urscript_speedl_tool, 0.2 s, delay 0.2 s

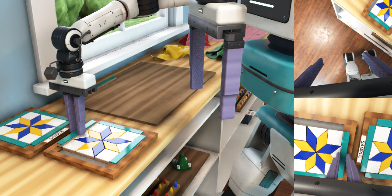R -209 447 847, 0 100 0, -87 0 49, 18. L 109 233 559, 0 100 0, -22 0 97, 128. Base. Camera 485, -1 39 92, 100 2 0

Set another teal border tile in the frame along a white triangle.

speedl(in_tool([-0.003, -0.003, 0.002, 0.00, 0.00, 0.00]), a=5) # right
rq_move(198) # right
speedl(in_tool([0.000, 0.000, 0.000, 0.00, 0.00, 0.00]), a=5) # left
rq_move(0) # left
set_base([0.000, 0.000, 0.00])
